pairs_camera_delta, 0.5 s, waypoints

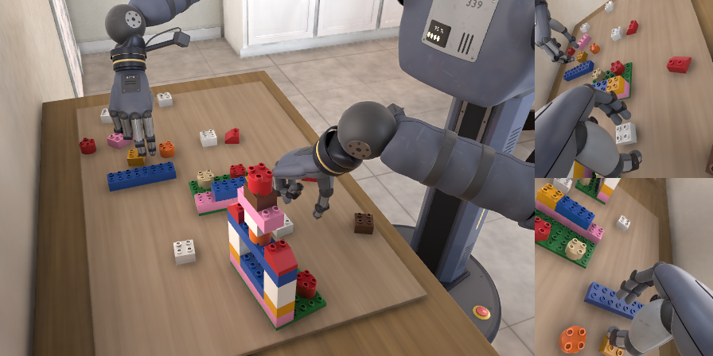R -234 -71 901, -1 79 61, 18 61 -78, 39, tips 15 20 124, 23 73 126, 6 74 126, -10 40 66, -21 39 59. L 60 41 766, -1 79 61, 70 44 -56, 43, tips 15 -18 124, 24 -76 125, 6 -76 125, -10 -40 66, -21 -39 60. Base. Camera 576, 1 -79 -62

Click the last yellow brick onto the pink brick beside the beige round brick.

R: position x=-35 y=-1 z=+28 rotation rx=+0.5 ry=+1.2 rz=+0.9 grip=-1 thumb thumb_x=+0 thumb_y=+0 thumb_z=+0 index index_x=+0 index_y=+0 index_z=+0 middle middle_x=+0 middle_y=-1 middle_z=+0 ring ring_x=+0 ring_y=+0 ring_z=+0 little little_x=+1 little_y=+0 little_z=+0 | L: position x=-35 y=+9 z=+7 rotation rx=+0.0 ry=+13.0 rz=+9.9 grip=+1 thumb thumb_x=+0 thumb_y=+0 thumb_z=+0 index index_x=+0 index_y=+0 index_z=+0 middle middle_x=+0 middle_y=+0 middle_z=+0 ring ring_x=+0 ring_y=+0 ring_z=+0 little little_x=+0 little_y=+0 little_z=+0 | base forward=+0 left=+0 turn_left=+0.0
